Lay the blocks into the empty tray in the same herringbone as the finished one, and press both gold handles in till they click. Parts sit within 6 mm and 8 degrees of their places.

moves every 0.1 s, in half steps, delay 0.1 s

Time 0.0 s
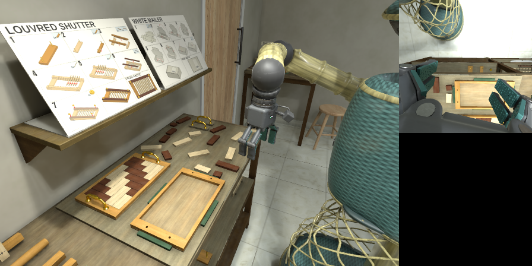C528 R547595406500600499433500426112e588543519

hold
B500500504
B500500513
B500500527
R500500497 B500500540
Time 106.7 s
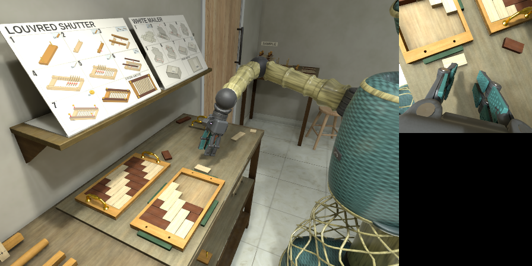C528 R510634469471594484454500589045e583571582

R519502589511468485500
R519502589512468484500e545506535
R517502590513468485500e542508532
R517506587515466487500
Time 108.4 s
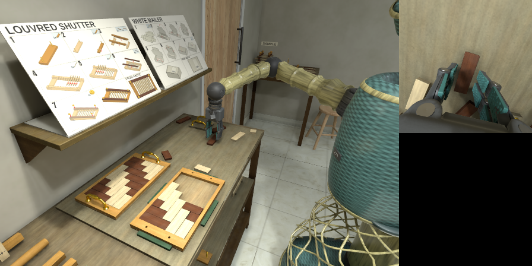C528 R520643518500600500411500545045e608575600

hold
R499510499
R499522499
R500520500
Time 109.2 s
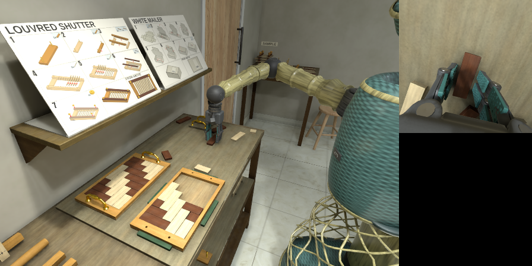C528 R520647518500600500411500545045e607576600

R501498499500500500460
R501498499500500500460
R499500499500500500460
R499500499500500500490
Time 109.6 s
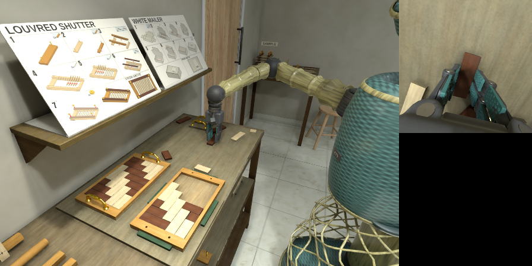C528 R520647517500600500411500545032e607576600

R500490497500502500490
R500474492500504500490
R497460479500508500500
R492454461500514500500e474484483
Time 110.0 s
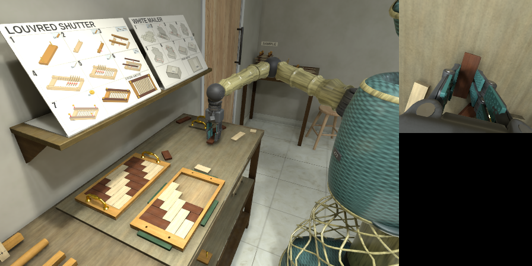C528 R520644516500600500412500547032e607575599

R488460443501522499500e459486475
R485470424500530500500
R483478413500534500500
R482486406500536500500
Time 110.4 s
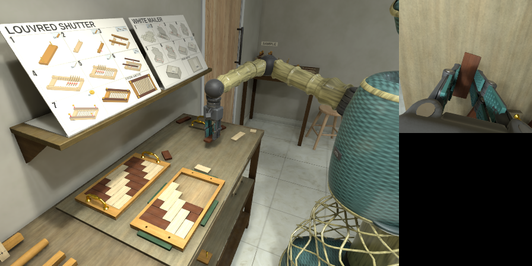C528 R517636503500600500422500563032e598571594

R480492404500538500500
R480496407499538501500e436490445
R482498406499538501500e438490441
R480500404499538501500e438492438
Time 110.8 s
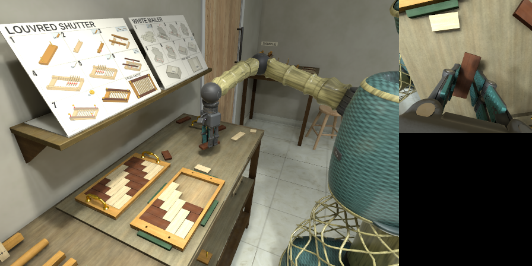C528 R513634483500600500443500582032e584567582

R480498404500536500500
R482498403500536500500
R482500406499538501500
R482500406499538501500e448492428
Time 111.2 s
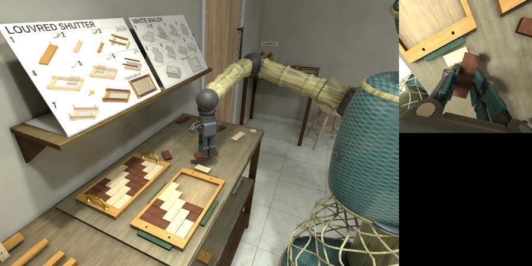C528 R509634462501600500468500595032e570564567

R482498406499538501500e450498427
R482500406500538503500
R482500406500536503500
R482498406500536500500
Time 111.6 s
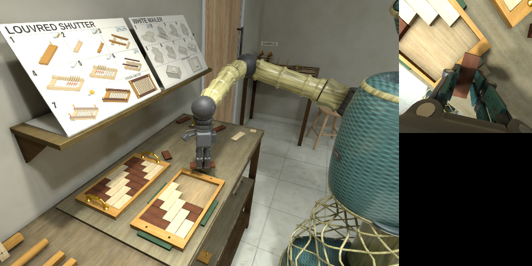C528 R504635442500600500496500600032e559563551

R482502406500538500500
R480508407499538501500e464504419
R483514413499536501500
R484520417499532501500
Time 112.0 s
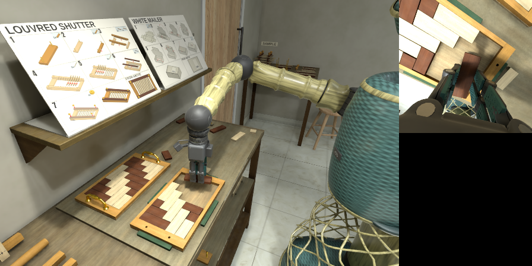C528 R500636421501600500524500597032e550561532

R486524429499528501500
R490524447499520501500
R494520467499514501500
R498512483
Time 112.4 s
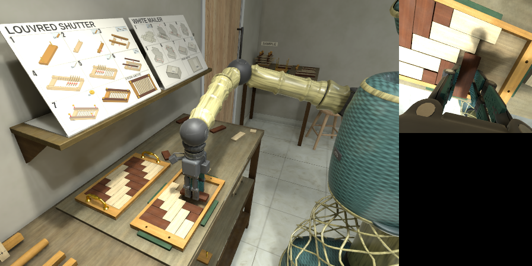C528 R498641408501600500542500591032e545563517

R499506490500502500500
hold
hold
hold
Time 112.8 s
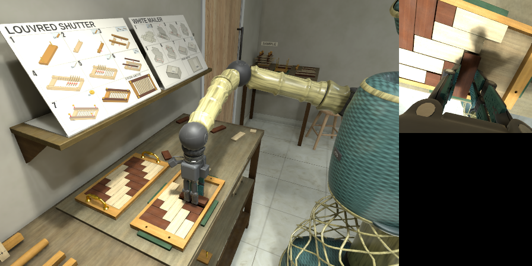C528 R497642406501600500544500590032e544564515

hold
R499500501
hold
hold
hold
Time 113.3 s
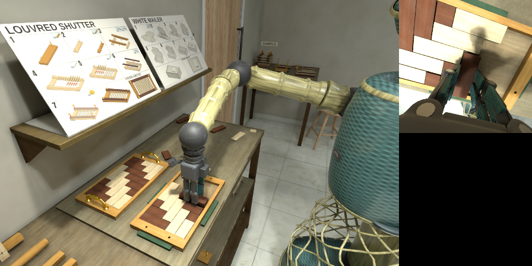C528 R497642406500600500544500590032e544564515

R499498501497502497500
R497498503496502493500
R497504503496500493500
R499508499
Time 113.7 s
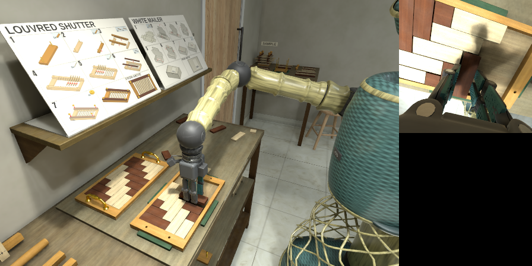C528 R497642406504600498545500590032e544565516

R499506499500500500500
R499504499501500501500
R497506497501500504500
R497508494504500507500
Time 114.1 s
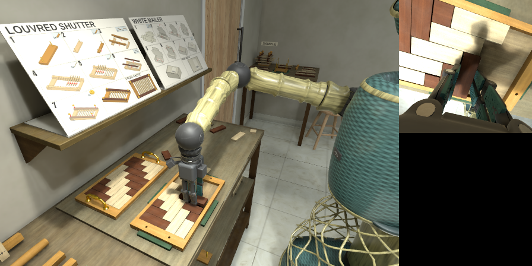C528 R496643406504600498544500590032e544566515

R499506496
hold
hold
hold
